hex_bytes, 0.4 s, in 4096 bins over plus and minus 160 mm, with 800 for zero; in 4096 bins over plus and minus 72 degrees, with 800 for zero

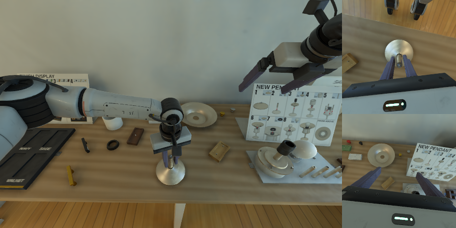R 311 194 377, 5 82 57, 100 0 -10, 128. L -1 466 267, 0 100 0, -95 0 -32, 30. Base. Head 0 39. Camera 537, 0 63 78, 100 0 0

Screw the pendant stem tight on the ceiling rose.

8008008008008008000008008008007FB8022AEC3A800800800800800
